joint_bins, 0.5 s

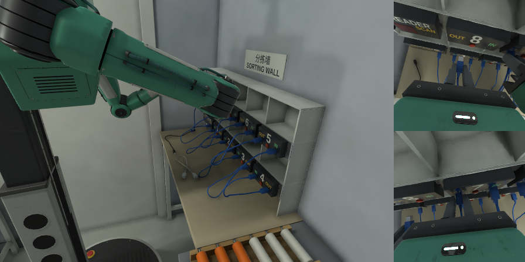R joints 65 1 -88 82 25 -85 87, 648 115 269, 64 -4 -77, -7 -100 0, 18. L joints 15 19 -14 114 15 -91 18, 605 250 268, 54 -3 -84, -4 -100 1, 15. Torso joints 863. Base. Camera 190 -742 605, 32 85 -42, 94 -35 1

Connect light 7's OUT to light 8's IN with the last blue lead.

129 128 129 130 129 126 127 60 127 128 128 128 129 130 127 0 128 128 128 128
